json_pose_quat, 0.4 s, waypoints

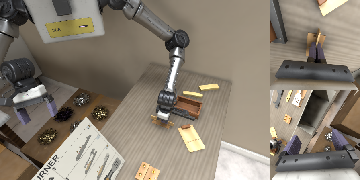R 471 -125 337, 48 12 -87, 3 -99 -12, 94. L 385 386 30, -1 0 -100, 79 -62 -1, 3. Base. Camera 912 177 811, -71 8 -69, 18 98 -7
{"right": {"position": [0.471, -0.125, 0.337], "rotation": [0.062, -0.966, 0.000, -0.250], "gripper": 0.094}, "left": {"position": [0.385, 0.386, 0.030], "rotation": [0.002, -0.899, -0.438, 0.002], "gripper": 0.003}, "base": [0.000, 0.000, 0.000]}

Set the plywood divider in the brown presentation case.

{"left": {"position": [0.382, 0.394, 0.073], "gripper": 0.000}}
